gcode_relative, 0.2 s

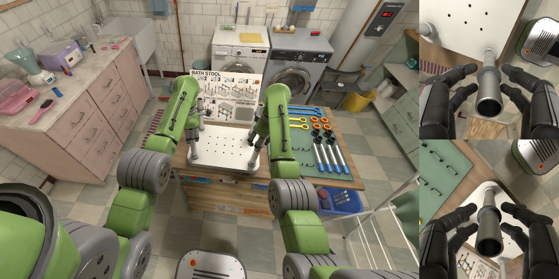R 578 -143 206, 0 0 -100, -73 68 0, 35, tips 18 -25 147, 18 26 147, -18 26 146, -18 -26 147. L 580 157 207, 0 0 -100, -94 -33 0, 35, tips 19 26 147, 18 -25 147, -18 -26 146, -18 26 147. Base. Head 8 52. Camera 109 10 805, 61 8 -79, 14 -99 0

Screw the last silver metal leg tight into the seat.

T1 G91 G1 X-0.3 Y0.7 Z0.1 A0.1 B0.1 C25.6 S35.1
T2 G91 G1 X0.4 Y-0.5 Z0.3 A0.0 B0.0 C25.5 S34.6
